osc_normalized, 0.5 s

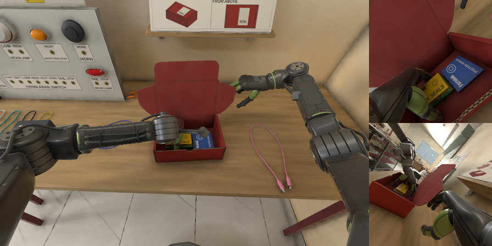R 586 -251 114, 9 49 -87, 14 85 50, 47, tips 15 15 124, 24 78 126, 7 77 125, -10 40 66, -21 39 59. L 495 -27 16, 2 -1 -100, -98 19 -2, 88, tips 14 6 124, 24 -98 126, 5 -96 125, -10 -40 66, -21 -39 59. Base. Camera 99 -10 548, 67 -7 -74, -11 -99 0

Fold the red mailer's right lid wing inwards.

[-0.156, 0.007, -0.008, 0.016, -0.001, -0.092, 0.02, 0.000, 0.000, 0.000, 0.000, 0.000, 0.000, 0.000, 0.000, 0.000, 0.000, 0.000, 0.000, 0.000, 0.000, 0.000, -0.003, 0.001, -0.019, 0.000, 0.000, 0.000, -0.85, 0.001, -0.008, 0.004, 0.000, 0.000, 0.000, 0.006, -0.016, 0.000, 0.000, 0.000, 0.000, 0.000, 0.000, 0.000, 0.000, 0.000, 0.000]
